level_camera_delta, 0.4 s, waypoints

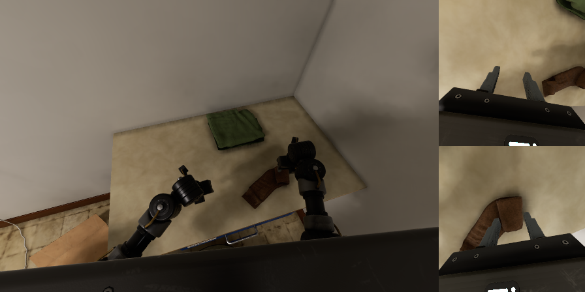R 307 745 391, 7 98 18, 100 -8 4, 50. L -70 718 276, 12 93 35, 95 -22 24, 51. Base. Head -5 55. Camera 1629, 0 82 57, 100 0 0

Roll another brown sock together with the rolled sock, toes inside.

R508500496500502500500 L506500501500502500500 B499500501
